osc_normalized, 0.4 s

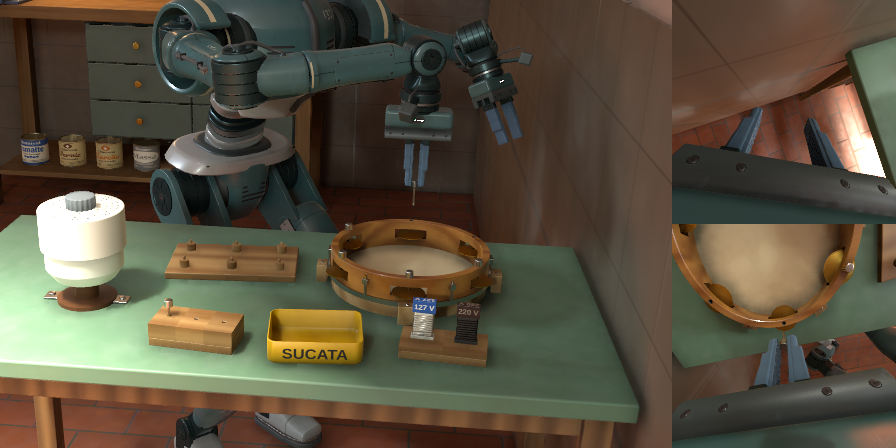R 489 -67 142, 0 -1 -100, -75 -67 0, 10. L 418 298 142, 47 8 -88, 19 -98 1, 55. Base. Camera 1456 -1189 612, -67 65 -35, 69 73 3

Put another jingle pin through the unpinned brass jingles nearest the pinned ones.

[0.009, -0.011, -0.052, -0.012, 0.005, -0.015, 1.00, 0.000, 0.000, 0.000, 0.000, 0.000, 0.000, 0.00, 0.000, 0.000, 0.000]
